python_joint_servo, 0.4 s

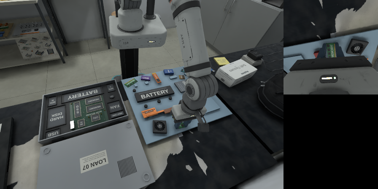R joints -12 59 76 0 46 7, 698 130 27, 0 0 -100, 7 -100 0, 29. Torso joints 486. Base. Camera 942 -92 536, -64 13 -76, 17 99 3
arm.servo_j([-0.201, 1.021, 1.325, 0.000, 0.797, 0.126])
arm.gripper.move(0.029)
torso.move(0.486)
base.move(0.000, 0.000, 0.000)

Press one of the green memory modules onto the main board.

arm.servo_j([-0.183, 0.962, 1.364, 0.000, 0.818, 0.134])
arm.gripper.move(0.024)
